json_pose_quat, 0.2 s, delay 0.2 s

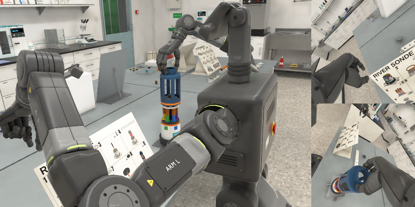R 378 -250 370, 0 0 -100, 35 94 0, 48, tips 15 16 124, 21 79 125, 4 79 125, -13 71 122, -28 73 109. L 382 439 332, 0 0 -100, -100 0 0, 9, tips 15 -30 124, 15 -65 125, 6 -43 74, -10 -40 66, -22 -39 60. Base. Camera -161 747 626, 50 -80 -34, -85 -52 -3
{"right": {"position": [0.378, -0.250, 0.370], "rotation": [0.001, -0.176, -0.984, -0.002], "gripper": 0.048, "thumb": [0.015, 0.016, 0.124], "index": [0.021, 0.079, 0.125], "middle": [0.004, 0.079, 0.125], "ring": [-0.013, 0.071, 0.122], "little": [-0.028, 0.073, 0.109]}, "left": {"position": [0.382, 0.439, 0.332], "rotation": [0.001, 0.707, -0.707, -0.001], "gripper": 0.009, "thumb": [0.015, -0.030, 0.124], "index": [0.015, -0.065, 0.125], "middle": [0.006, -0.043, 0.074], "ring": [-0.010, -0.040, 0.066], "little": [-0.022, -0.039, 0.060]}, "base": [0.000, 0.000, 0.000]}

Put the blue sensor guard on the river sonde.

{"right": {"position": [0.378, -0.250, 0.357], "rotation": [0.001, -0.177, -0.984, -0.002], "gripper": 0.033, "thumb": [0.017, 0.043, 0.118], "index": [0.020, 0.062, 0.122], "middle": [0.004, 0.067, 0.122], "little": [-0.028, 0.074, 0.109]}, "left": {"position": [0.382, 0.440, 0.332], "rotation": [0.001, 0.707, -0.707, -0.002], "thumb": [0.016, -0.030, 0.124], "middle": [0.006, -0.044, 0.074], "little": [-0.021, -0.039, 0.060]}}
